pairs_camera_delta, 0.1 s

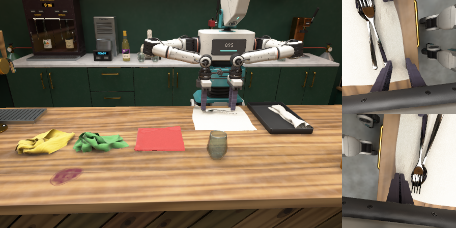R 180 -36 1397, 0 91 41, 5 41 -91, 2. L 340 -41 1402, 0 92 40, -4 -40 91, 38. Base. Camera 1463, 1 -91 -40

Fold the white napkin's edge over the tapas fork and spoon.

R: position x=-1 y=+3 z=+1 rotation rx=-0.1 ry=+0.0 rz=+0.0 grip=-2 | L: position x=+8 y=-1 z=-2 | base forward=+0 left=+0 turn_left=+0.0
